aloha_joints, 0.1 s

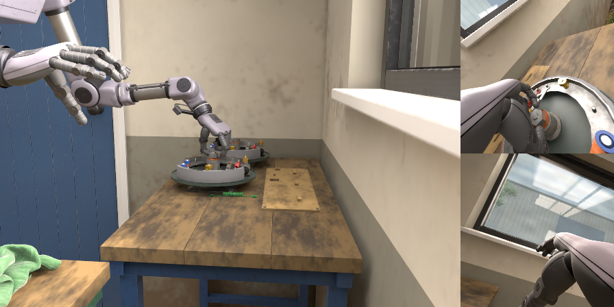R joints -37 8 140 6 -20 19, 381 -255 310, 70 26 -67, 71 -17 68, 96, tips 15 -12 123, 26 105 124, 5 106 125, -16 106 122, -40 102 103. L joints 2 22 94 40 -64 -31, 479 351 87, 0 1 -100, -87 49 1, 21, tips 15 -21 108, 23 -71 110, 5 -43 74, -11 -40 66, -27 -37 59. Torso joints 618. Base. Camera 670 -926 346, -11 98 -19, 99 11 0
[0.040, 0.382, 1.646, 0.692, -1.119, -0.545, 0.22, 0.015, -0.021, 0.108, 0.023, -0.071, 0.110, 0.005, -0.043, 0.074, -0.011, -0.040, 0.066, -0.027, -0.037, 0.059, -0.649, 0.145, 2.450, 0.102, -0.346, 0.329, 1.00, 0.015, -0.012, 0.123, 0.026, 0.105, 0.124, 0.005, 0.106, 0.125, -0.016, 0.106, 0.122, -0.040, 0.102, 0.103, 0.618, 0.000, 0.000, 0.000]

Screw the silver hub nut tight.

[-0.023, 0.241, 1.700, 0.210, -1.030, 0.034, 0.22, 0.015, -0.021, 0.108, 0.023, -0.071, 0.110, 0.005, -0.043, 0.074, -0.012, -0.040, 0.066, -0.027, -0.037, 0.059, -0.648, 0.143, 2.449, 0.103, -0.347, 0.327, 1.00, 0.015, -0.012, 0.123, 0.026, 0.105, 0.124, 0.005, 0.106, 0.125, -0.016, 0.106, 0.122, -0.040, 0.102, 0.103, 0.618, 0.000, 0.000, 0.000]
